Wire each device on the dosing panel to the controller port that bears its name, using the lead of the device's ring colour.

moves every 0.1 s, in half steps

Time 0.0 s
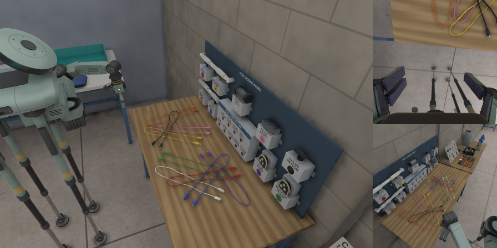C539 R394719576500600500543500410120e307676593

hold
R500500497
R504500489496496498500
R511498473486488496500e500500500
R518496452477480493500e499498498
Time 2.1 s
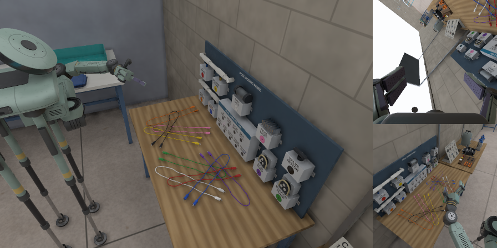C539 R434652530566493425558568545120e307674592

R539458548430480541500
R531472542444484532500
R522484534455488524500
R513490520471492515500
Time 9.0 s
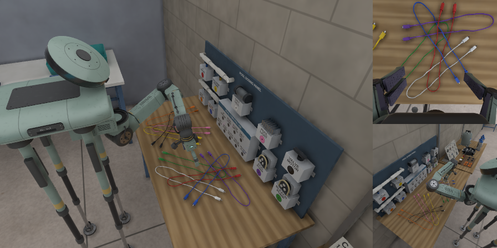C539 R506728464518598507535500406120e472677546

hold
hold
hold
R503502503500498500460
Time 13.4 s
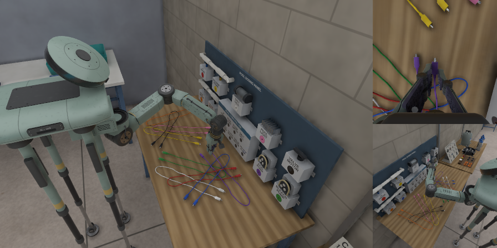C539 R535756504493598516589500545013e471689552

R429430488500532500500e455450524
R402450487501548502500
R386470486500556503500
R380480488500558503500
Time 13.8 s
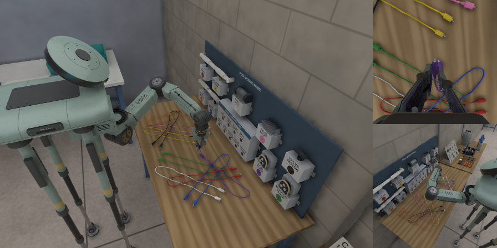C539 R514746501499598518599499512013e459681559

R380488491500558503500e427492541
R385492500503560503500
R413498526503568503500
R457504552501574502500
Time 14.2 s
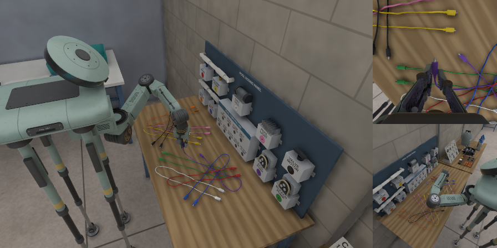C539 R494744504507598518594500466013e443681567

R517508569500570503500
R566510575501562502500e464542522
R595514573503556500500e492530509
R603514571502554499500e505526503
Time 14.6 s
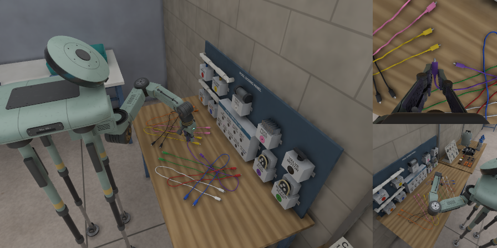C539 R507747519513598514570501429013e433690573

R601512565502548499500e518530501
R605514564502548496500e526528497
R606518561502544496500e535524492
R607518560502536496500e544522488
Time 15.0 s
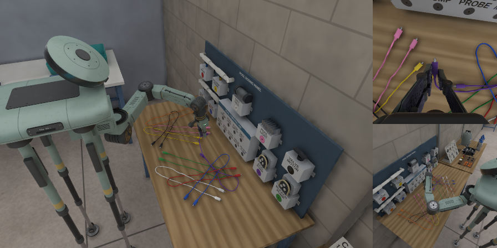C539 R529750533517598509544500410013e438695572

R595520552500524497500e547522485
R581520543502514499500e546518484
R557518529e531512488
R535516518502502499500e519510492
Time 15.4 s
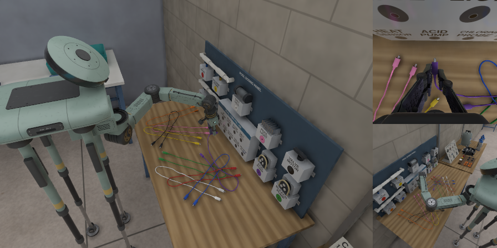C539 R543754541518598507535500406013e447699569

R516508507e507502497
hold
hold
hold
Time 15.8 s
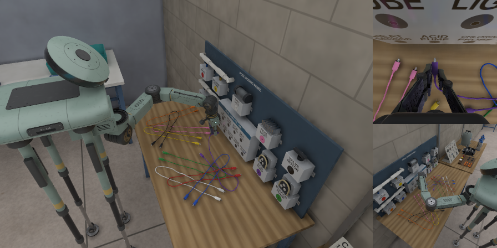C539 R545754541519598508535500406013e449699569

hold
R519500508
R537500514
R538502513
